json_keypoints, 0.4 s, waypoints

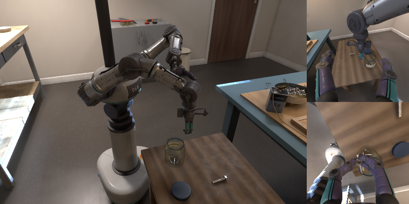R 422 -103 790, 1 1 -100, 49 -87 -1, 4, tips 0 -7 95, 8 6 97, -8 10 97. L 352 2 934, 59 -74 -32, -81 -56 -18, 83, tips 0 50 96, 8 -49 97, -8 -49 97. Camera 605 -685 1293, -42 74 -53, 87 49 -2
{"right": {"points": [421.1, -104.8, 910.3, 416.5, -92.9, 790.4, 428.3, -114.0, 790.3], "thumb": [0.0, -7.4, 95.5], "index": [7.6, 6.2, 97.3], "middle": [-7.6, 9.9, 96.6]}, "left": {"points": [281.0, 91.0, 972.1, 310.4, -27.1, 924.7, 393.5, 31.1, 943.3], "thumb": [0.0, 50.0, 96.0], "index": [7.6, -49.4, 96.7], "middle": [-7.6, -49.4, 96.7]}}

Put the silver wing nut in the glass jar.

{"right": {"points": [398.8, -154.5, 911.7, 393.9, -145.1, 791.8, 401.3, -163.7, 791.7], "thumb": [0.0, 3.5, 90.1], "index": [7.6, -4.5, 93.1], "middle": [-7.6, 2.3, 93.6]}, "left": {"points": [280.9, 90.8, 972.2, 310.3, -27.3, 924.7, 393.4, 31.0, 943.4]}}
